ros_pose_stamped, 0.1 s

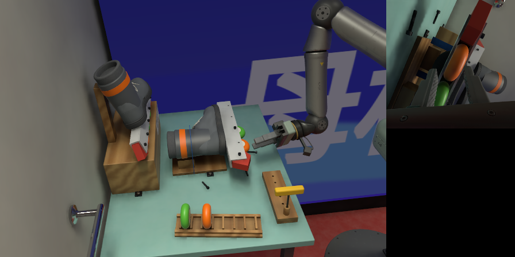R 514 -113 91, 97 20 -11, 0 51 86, 36. Base. Camera 750 792 833, -2 -81 -58, -99 8 -7
pose: {position: {x: 0.5137, y: -0.1129, z: 0.0912}, orientation: {x: 0.307, y: 0.680, z: 0.389, w: 0.541}}
gripper: {position: 0.0355}
base: {forward: 0.0000, left: 0.0000, turn_left: 0.000}

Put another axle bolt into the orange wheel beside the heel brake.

pose: {position: {x: 0.5122, y: -0.1150, z: 0.0890}, orientation: {x: 0.230, y: 0.729, z: 0.300, w: 0.571}}
gripper: {position: 0.0361}
base: {forward: 0.0001, left: 0.0000, turn_left: 0.000}
